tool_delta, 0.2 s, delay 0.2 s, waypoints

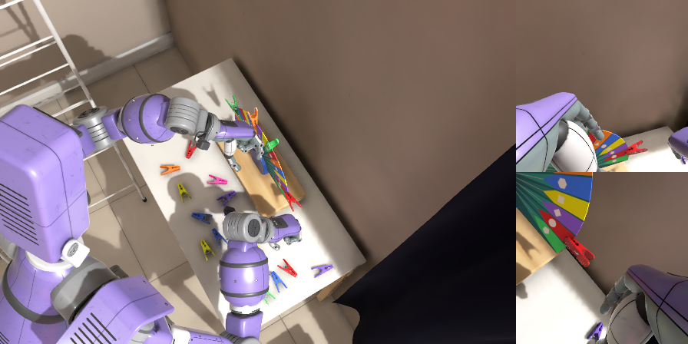R 107 1328 345, 17 95 -26, 85 0 53, 23, tips 15 20 124, 15 73 125, 6 43 73, -10 40 65. L 5 1174 509, 26 87 -41, -85 0 -53, 28, tips 15 -17 124, 15 -77 125, 6 -44 73, -10 -40 65. Base. Camera 1462, 2 93 38, 100 -3 0

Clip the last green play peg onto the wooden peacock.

R449441540500539493499t500499500i500499500m500500500r500500500 L460558581513490472499t500500500i500500500m500500501r500500501 B500500500
